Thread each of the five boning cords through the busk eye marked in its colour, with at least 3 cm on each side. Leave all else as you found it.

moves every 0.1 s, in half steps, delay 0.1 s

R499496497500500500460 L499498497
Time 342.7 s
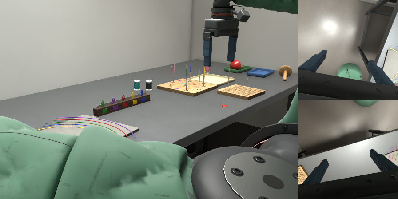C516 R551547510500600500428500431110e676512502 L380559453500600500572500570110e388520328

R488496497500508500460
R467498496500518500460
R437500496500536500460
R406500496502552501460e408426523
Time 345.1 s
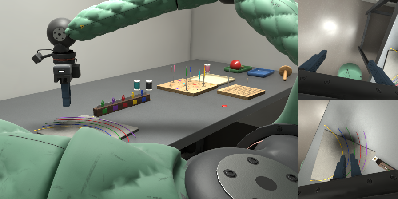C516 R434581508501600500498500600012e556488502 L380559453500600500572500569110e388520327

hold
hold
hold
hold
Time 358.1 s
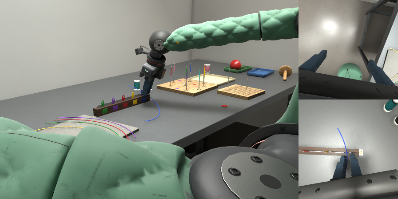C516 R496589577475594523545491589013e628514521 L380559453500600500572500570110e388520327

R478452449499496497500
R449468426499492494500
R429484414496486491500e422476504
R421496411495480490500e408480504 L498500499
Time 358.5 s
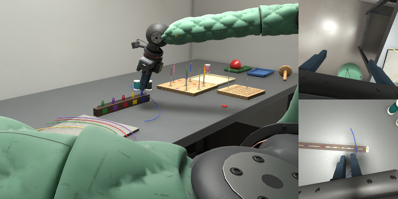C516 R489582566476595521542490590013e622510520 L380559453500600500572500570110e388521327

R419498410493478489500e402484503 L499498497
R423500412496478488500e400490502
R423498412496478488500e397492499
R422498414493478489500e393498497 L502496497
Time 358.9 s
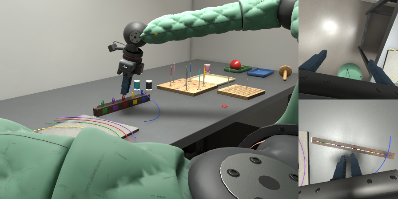C516 R471582546482597514525491596013e605506520 L380559453500600500572500569110e388520327

R422498414493476489500e391500494
R423500415495478490500e393502490
R424500413496478488500e391504486
R422498414494478487500e384506482
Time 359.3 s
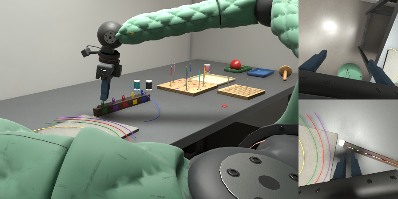C516 R455583529489599507508494599013e586504518 L380559453500600500572500570110e388521327

R422498414493478489500e386508479
R425500416495478490500
R425512416495478490500
R431524422495480490500
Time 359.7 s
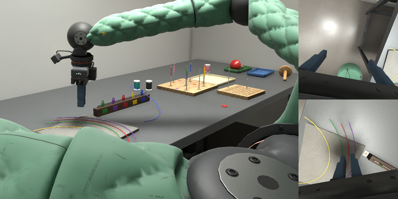C516 R439584511497600502492498600013e565504513 L380559453500600500572500570110e388520327

R449532442497486493500
R466532460
R487520483
L504494500
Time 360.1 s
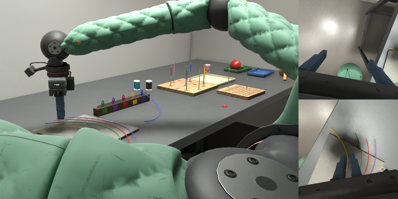C516 R430590502500600501485499599013e555507510 L380559453500600500572500569110e388520327

hold
hold
hold
R500498500
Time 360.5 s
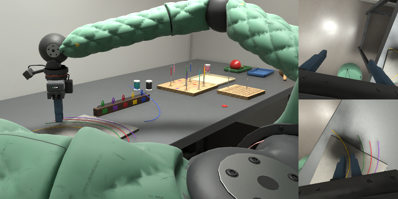C516 R430590502500600501485499599013e555508510 L380559453500600500572500570110e388520327

R502502501
R503512499 L503496499
R503520499498498499500
R503522499e480520497
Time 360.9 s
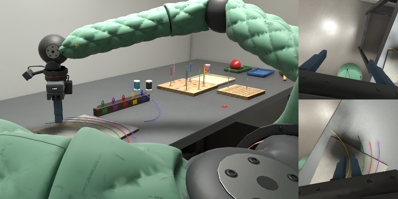C516 R430593502500600500485500599013e554509510 L380559453500600500572500570110e388520327

R502516501e480518497
R503508499
R503504499 L504496500
hold
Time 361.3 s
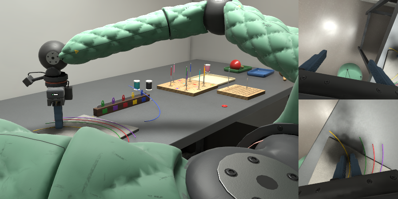C516 R430596502500600500485500599013e554510510 L380559453500600500572500570110e388520327

R503500499500500500487
hold
hold
hold
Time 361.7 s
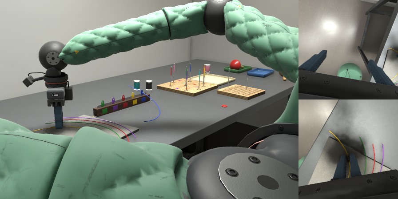C516 R430596502500600500485500599000e554510510 L380559453500600500572500570110e388520327

hold
hold
R504480500
R504456500
R507424497
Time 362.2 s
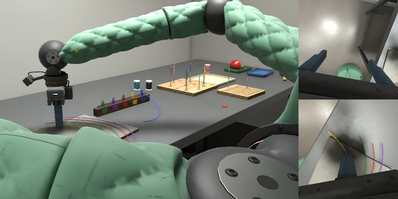C516 R430592502501600500485500599000e554508510 L380559453500600500572500570110e388520327

R510404492
R514394490e505464489
R514394490e504462486
R512396489e502464485
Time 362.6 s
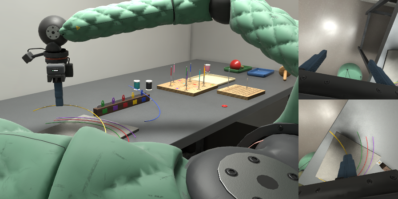C516 R432573501500600500485500599000e558499508 L380559453500600500572500570110e388520327

R511400490e500470486
R510420492
R509444496
R506470499
